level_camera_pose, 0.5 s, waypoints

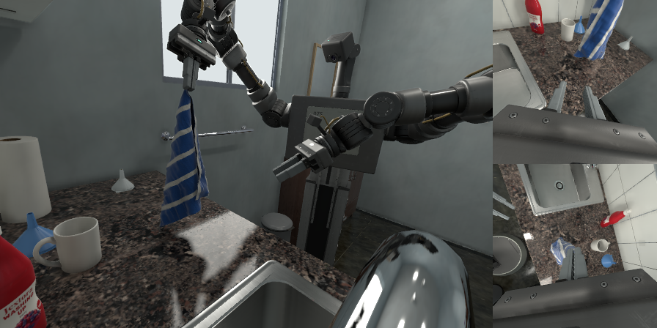R -137 -11 582, 1 88 -47, -70 -33 -64, 2. L 99 192 559, -82 57 -7, -9 0 100, 33. Camera 396, 2 29 96, 100 -7 0
R466497396501588453430467436002 L525548390418557493491500600033

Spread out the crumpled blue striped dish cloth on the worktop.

R466497395511592462466467412000
